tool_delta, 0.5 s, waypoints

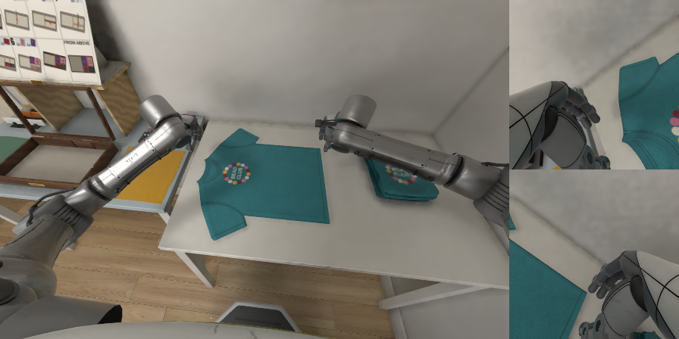R 256 522 555, 0 100 -1, 10 1 99, 45, tips 14 22 134, 25 82 135, 6 83 135, -11 84 131. L -226 534 564, 0 100 -1, -10 -1 -99, 50, tips 13 -18 134, 25 -84 135, 6 -84 135, -11 -85 131. Base. Head 6 50. Camera 660, 0 77 63, 100 0 0

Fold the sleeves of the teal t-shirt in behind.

R482534569499500499505t499496500i500501500m500501500r500500500 L569428556501500499499t500500500i500500500m500500500r500500500 B500500500
